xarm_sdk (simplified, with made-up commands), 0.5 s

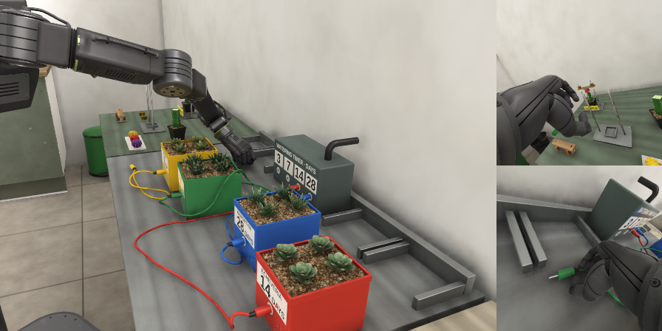R 631 -334 822, 24 1 -97, 4 -100 0, 7, tips 14 25 91, 15 53 91, 5 37 61, -8 34 52, -18 34 47. L 553 261 1070, 53 -33 -78, -84 -12 -53, 14, tips 14 -20 91, 14 -58 91, 5 -37 63, -8 -34 56, -18 -32 50. Base. Camera -306 -1021 1300, 75 54 -38, 59 -81 1
right.set_servo_cartesian([630.6, -333.6, 821.6, -179.8, -13.9, 2.2])
right.set_gripper_position(72)
right.move_thumb(14.1, 25.3, 91.0)
right.move_index(14.8, 52.9, 91.3)
right.move_middle(5.5, 36.7, 60.6)
right.move_ring(-8.3, 33.8, 52.5)
right.move_little(-18.3, 33.8, 46.8)
left.set_servo_cartesian([553.1, 261.4, 1070.3, -145.8, -20.1, -95.1])
left.set_gripper_position(151)
left.move_thumb(14.2, -20.5, 90.6)
left.move_index(14.1, -58.0, 91.4)
left.move_middle(5.5, -36.8, 62.5)
left.move_ring(-8.5, -33.7, 55.5)
left.move_little(-17.6, -32.3, 49.6)
base.move(0.0, 0.0, 0.0)

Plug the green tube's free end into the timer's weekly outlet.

right.set_servo_cartesian([631.5, -333.2, 833.7, -180.1, -14.6, 17.6])
right.set_gripper_position(116)
right.move_thumb(14.1, 22.3, 90.0)
right.move_index(13.8, 55.9, 91.3)
right.move_middle(5.4, 36.7, 62.1)
right.move_ring(-8.3, 33.8, 54.5)
right.move_little(-17.4, 32.7, 49.6)
left.set_servo_cartesian([553.3, 261.3, 1070.3, -145.8, -20.1, -95.1])
left.set_gripper_position(155)
left.move_thumb(13.8, -19.7, 91.0)
left.move_index(14.5, -58.7, 91.8)
left.move_middle(5.5, -36.9, 61.9)
left.move_ring(-8.5, -33.6, 55.6)
left.move_little(-18.1, -32.4, 49.5)
base.move(0.2, -0.1, 0.0)
